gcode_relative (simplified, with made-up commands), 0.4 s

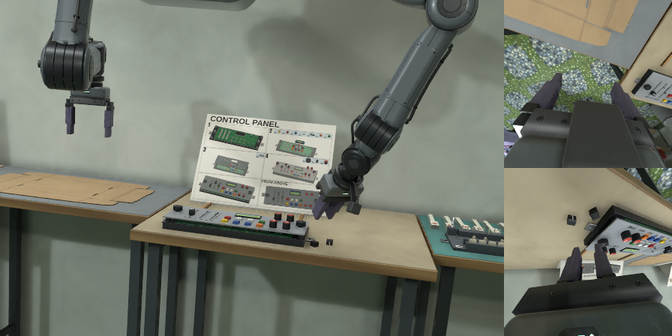R 115 -346 82, 56 29 -78, -46 89 0, 26. L 253 299 215, 0 0 -100, 0 -100 0, 94. Base. Camera -1247 -235 401, 99 5 -16, 7 -99 8

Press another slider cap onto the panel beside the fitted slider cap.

T1 G91 G1 X-4.1 Y-20.8 Z-25.1 A1.9 B-4.3 C-28.0 S26.0
